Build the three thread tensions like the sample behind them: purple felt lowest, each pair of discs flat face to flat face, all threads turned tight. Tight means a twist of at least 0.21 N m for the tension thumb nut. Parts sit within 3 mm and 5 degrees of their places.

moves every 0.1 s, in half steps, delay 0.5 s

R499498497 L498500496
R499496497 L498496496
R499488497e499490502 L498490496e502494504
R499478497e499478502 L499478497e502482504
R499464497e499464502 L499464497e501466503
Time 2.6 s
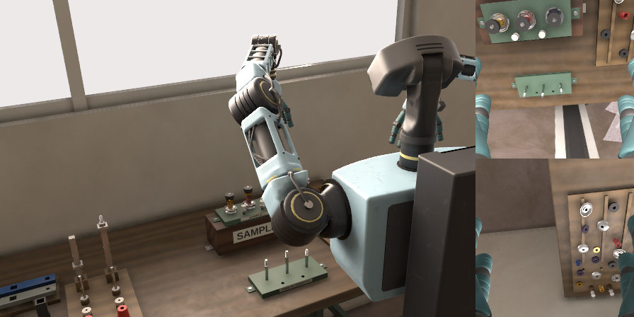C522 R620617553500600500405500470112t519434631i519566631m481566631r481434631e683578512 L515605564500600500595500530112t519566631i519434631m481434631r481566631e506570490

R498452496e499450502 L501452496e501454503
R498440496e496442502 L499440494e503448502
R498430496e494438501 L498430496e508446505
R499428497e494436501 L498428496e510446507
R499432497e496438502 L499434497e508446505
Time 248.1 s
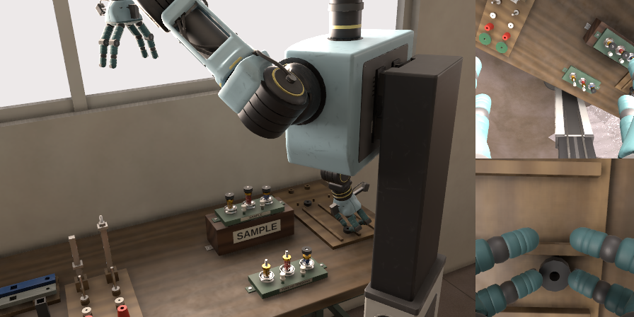C522 R581692559531594515542500409018t519483608i519517608m481517608r481483608e603583584 L431546528500600500559500580112t519566631i519434631m481434631r481566631e467511463

R499442497m500491496
R499442497i500496498
R501452496t500501500
R502470497
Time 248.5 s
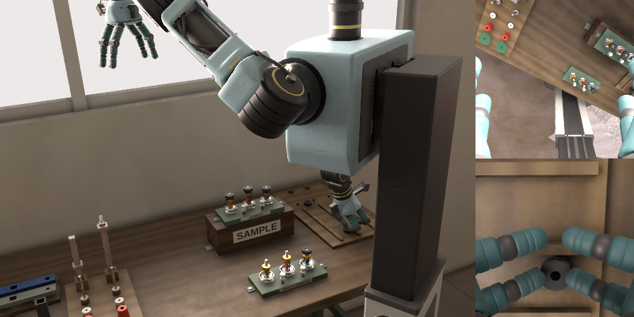C522 R581691559532594514540500408008t519488609i519513609m481516609r481484609e603583584 L431546528500600500559500580112t519566631i519434631m481434631r481566631e467511463

R501484498
hold
hold
Rm500491494
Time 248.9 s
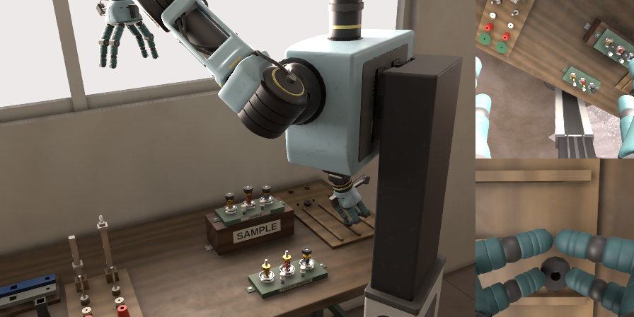C522 R581684559532594514540500408000t519492606i519507605m481516610r481485609e606579585 L431546528500600500559500580112t519566631i519434631m481434631r481566631e467511463

hold
R501496496
R499486494
R492470490
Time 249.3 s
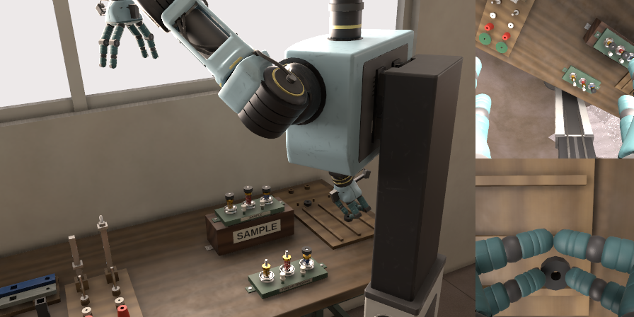C522 R581681559532594514540500408000t519492607i519507605m481516610r481485609e608577585 L431546528500600500559500580112t519566631i519434631m481434631r481566631e467511463

R478456476
R456446457499500502500e477504506
R435450435
R419458420499500502500
R408468411497500501500
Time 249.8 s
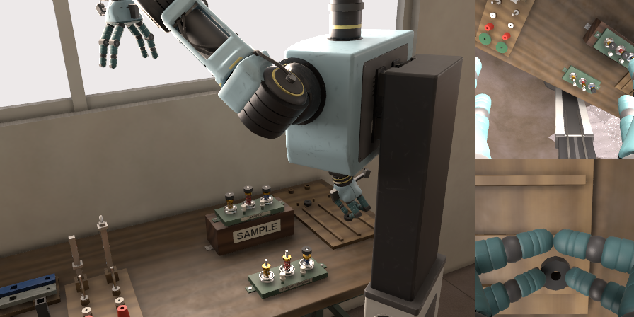C522 R581679559532594514540500408000t519492607i519507605m481516610r481485609e608576585 L431546528500600500559500580112t519566631i519434631m481434631r481566631e467511463

R404476406496502502500
R401482404
R402488402496502502500
R402490402496500502500
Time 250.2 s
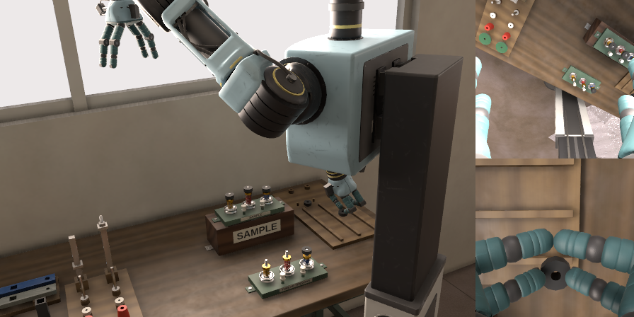C522 R574672552531594513540500408000t519492607i519507605m481516610r481485609e606576586 L431546528500600500559500580112t519566631i519434631m481434631r481566631e467511463

R402490402496500502500
R402490402495500504500
R401492404
R407496408496500502500
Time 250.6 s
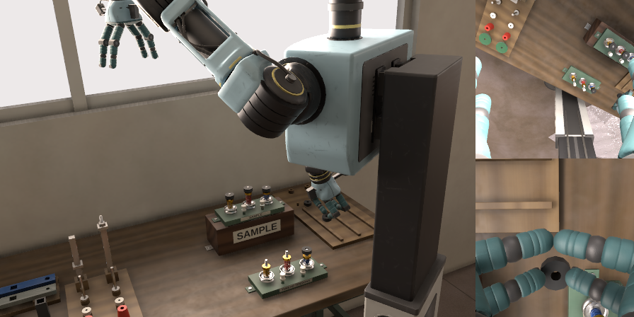C522 R559669538531595512539499408000t519492607i519507605m481516610r481485609e592587585 L431546528500600500559500580112t519566631i519434631m481434631r481566631e467511463

R416500416496500502500
R437506435
R458510455
R478508476
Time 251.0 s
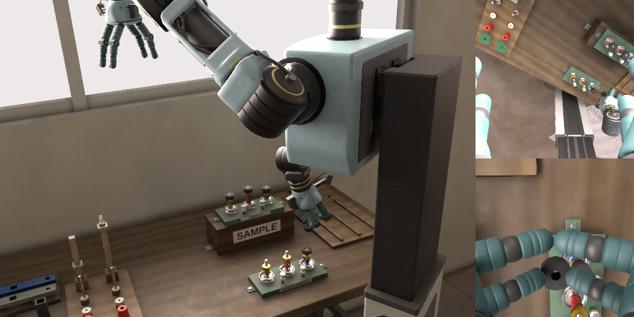C522 R543667524530595510539497408000t519492607i519507605m481516610r481485609e575598577 L431546528500600500559500580112t519566631i519434631m481434631r481566631e467511463

hold
hold
hold
hold
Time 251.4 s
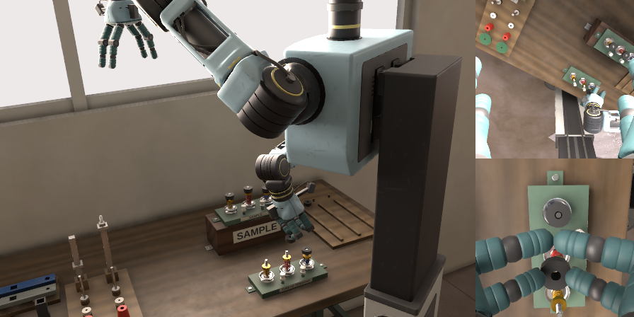C522 R531668511530595508539496408000t519492607i519507605m481516610r481485609e562604567 L431546527500600500559500580112t519566631i519434631m481434631r481566631e467511463

hold
hold
R503500499
R503500502
hold
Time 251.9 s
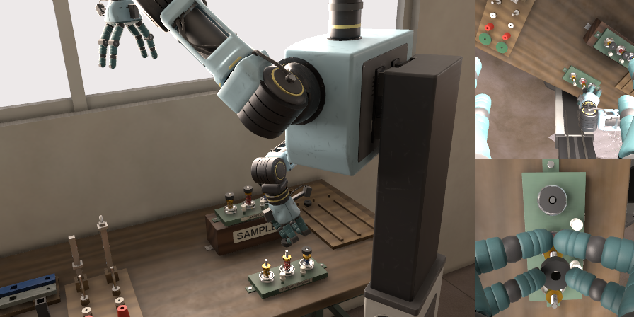C522 R529669509529595508539496408000t519492607i519507605m481516610r481485609e559605565 L431546528500600500559500580112t519566631i519434631m481434631r481566631e467511463

hold
hold
R501500498
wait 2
R501510498
R501520498501500498500
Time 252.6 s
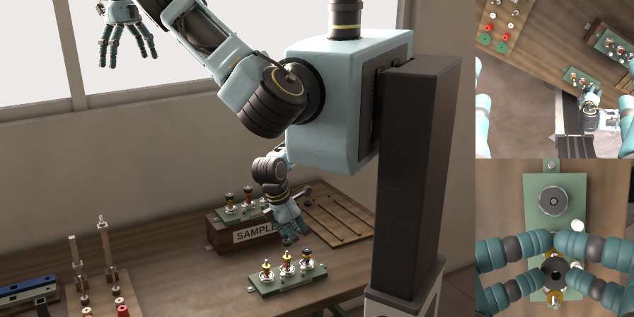C522 R529669510529595508539496408000t519492607i519507605m481516610r481485609e559605565 L431546528500600500559500580112t519566631i519434631m481434631r481566631e467511463

R501528498
R501528498
R503528499
R503526499t500499500
R503518499t500497501i500503502m500494496r500505497
R501510498t500491502i500509503m500500498r500499499
R501504498t500489503i500513504m500505499r500495500
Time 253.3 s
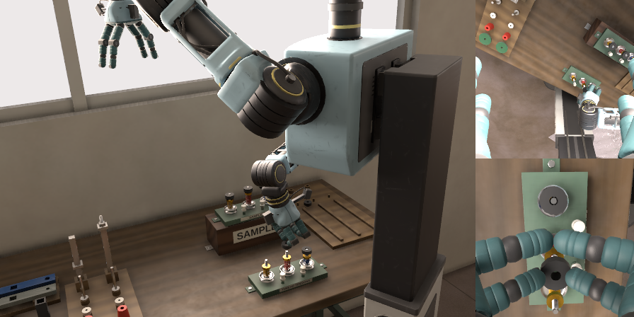C522 R529671510529595508539496408000t519492607i519507605m481516610r481485609e559605564 L431546528500600500559500580112t519566631i519434631m481434631r481566631e467511463

Rt500490502r500494500
Ri500507501m500505500
Rt500498500i500504500
Ri500502500m500501500
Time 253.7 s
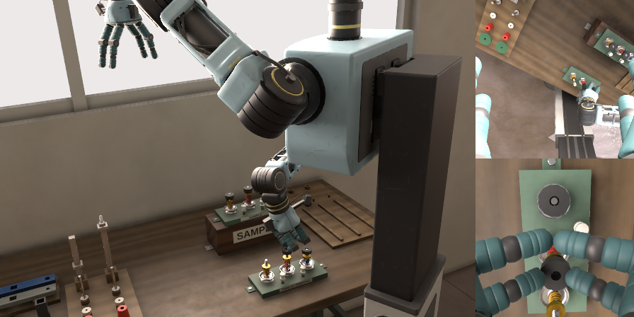C522 R529675510530595508539496408000t519491607i519507606m481516610r481485609e559606563 L431546527500600500559500580112t519566631i519434631m481434631r481566631e467511463

hold
hold
R504486505
R510472514
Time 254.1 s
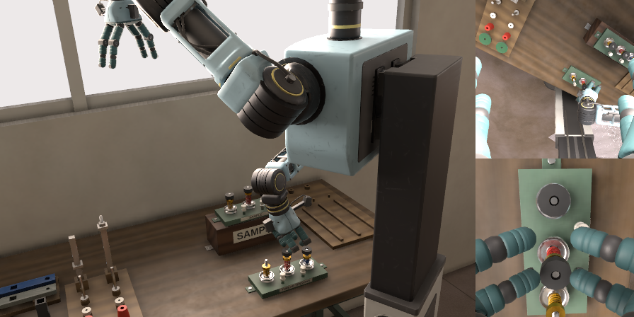C522 R529676510530595508539496408024t519479609i519519609m481520609r481480609e559606563 L431546528500600500559500580112t519566631i519434631m481434631r481566631e467511463

R522462539502502501500
R538462566502504501500
R553470595503506499500
R559482613501508498500
R561494626501510498500
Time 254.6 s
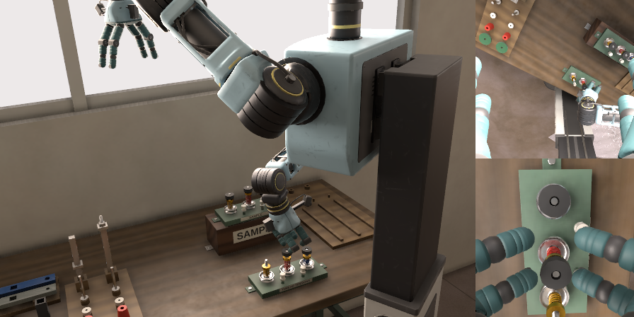C522 R529675510530595508539496408026t519479609i519521609m481521609r481479609e559606563 L431546527500600500559500580112t519566631i519434631m481434631r481566631e467511463

R560502631502510497500
R559508632504512498500
R555510632504512498500
R551512634504514498500
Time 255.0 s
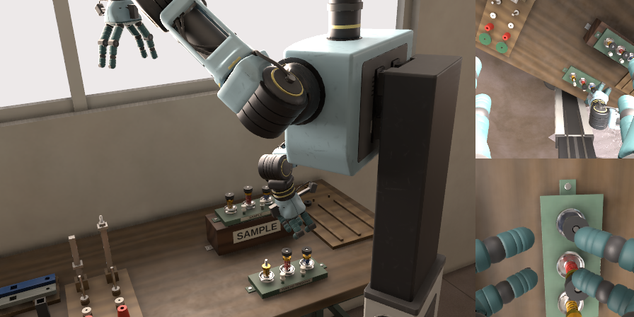C522 R535670520529595508537497407026t519479609i519521609m481521609r481479609e565603571 L431546527500600500559500580112t519566631i519434631m481434631r481566631e467511463

R545514635504514498500e567436530
R540516639504512498500
R537516640504512498500
R533516639506512499500
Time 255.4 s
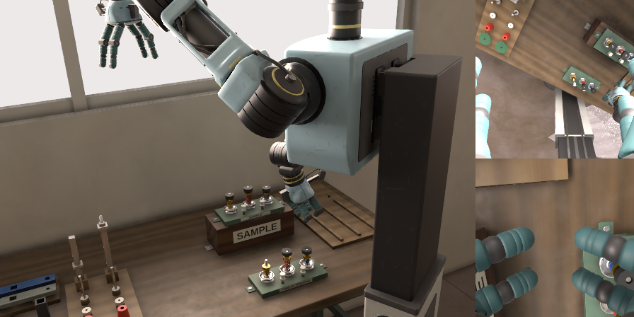C522 R544670541531595507532497405026t519479609i519521609m481521609r481479609e580593581 L431546528500600500559500580112t519566631i519434631m481434631r481566631e467511463

R529516641504512501500
R525516641504512501500
R521518639503512499500
R519520632503510499500
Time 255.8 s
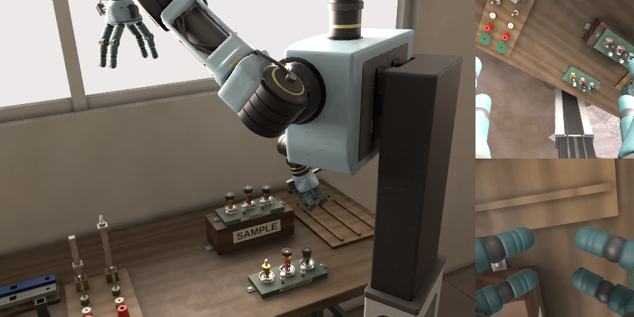C522 R551673562532595506525498403026t519479609i519521609m481521609r481479609e592584587 L431546528500600500559500580112t519566631i519434631m481434631r481566631e467511463

R512520620
R509520592503504499500
R504518563
R502512533
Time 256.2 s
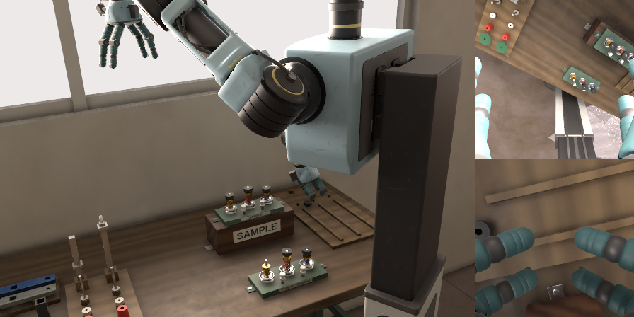C522 R555675584533594505518499402026t519479609i519521609m481521609r481479609e597578588 L431546528500600500559500580112t519566631i519434631m481434631r481566631e467511463

hold
hold
hold
hold
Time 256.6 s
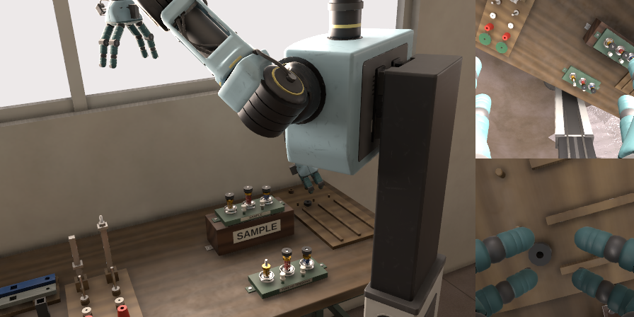C522 R557679602534594504514499401026t519479609i519521609m481521609r481479609e596578588 L431546528500600500559500580112t519566631i519434631m481434631r481566631e467511463

hold
hold
R499498497
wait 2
R498512496500502500500
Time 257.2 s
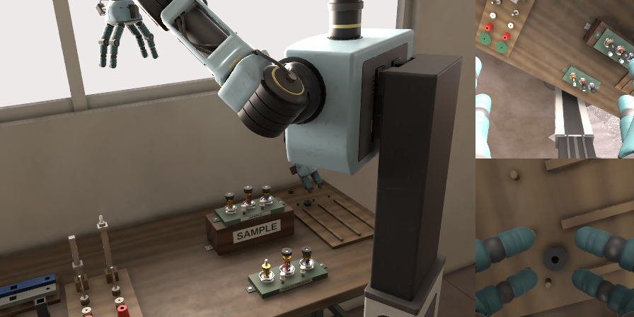C522 R557680605534594505514500401026t519479609i519521609m481521609r481479609e595579588 L431546528500600500559500580112t519566631i519434631m481434631r481566631e467511462

R499528494500506500500
R499546494500508500500
R499554494502508501500
R501550496
R499540497
R501524498
R501512498500498500500t500506500i500494500m500494500r500506500
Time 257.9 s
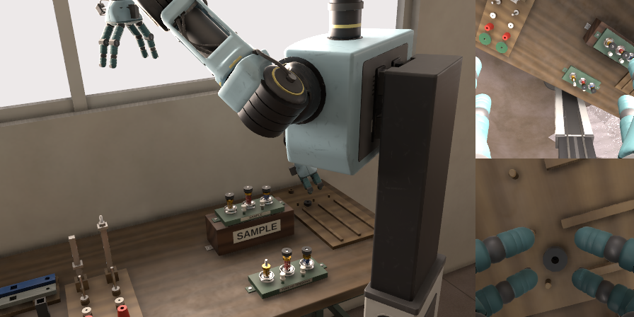C522 R557682605534594504513500401026t519479609i519521609m481521609r481479609e594580588 L431546528500600500559500580112t519566631i519434631m481434631r481566631e467511462

R501504498500496500500t500502499i500499499m500498499r500502499
Rt500503498i500496498m500496498r500505498
R501498498500496500500t500505500i500495500m500495500r500505500
R501498498500496500500t500504501i500496501
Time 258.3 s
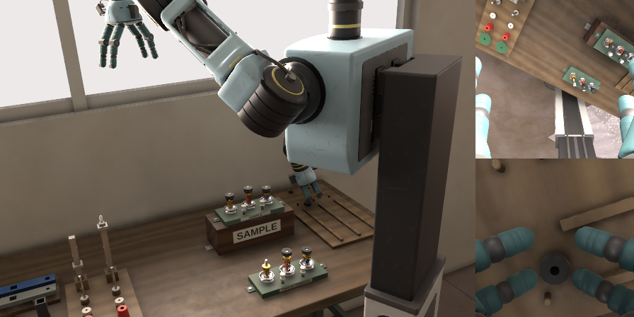C522 R557690605534594503510500400026t519479609i519521609m481521609r481479609e591584586 L431546528500600500559500580112t519566631i519434631m481434631r481566631e467511463

R501498498500494500500t500504501i500496501m500496501r500504501
R501496498t500504500i500496501m500501500r500499500
R501488498t500501499i500499499m500498498r500503498
R501476498t500502498i500497497m500495496r500505496
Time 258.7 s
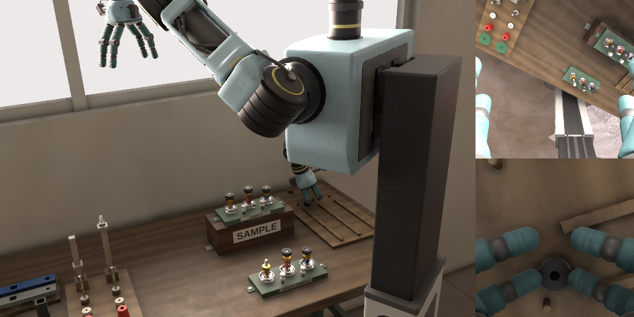C522 R557692605534594504511500401020t519482608i519518608m481518609r481482609e590585586 L431546528500600500559500580112t519566631i519434631m481434631r481566631e467511462

R499456497t500504497i500494496m500491495r500509495
R499442497
R499442497i500496498
R499452497t500501500
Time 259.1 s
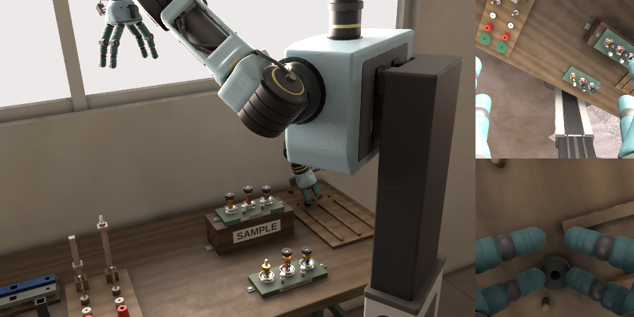C522 R557691605534594504514500401010t519487609i519513609m481516610r481484610e590585586 L431546528500600500559500580112t519566631i519434631m481434631r481566631e467511463

R499470497
hold
hold
R501496498
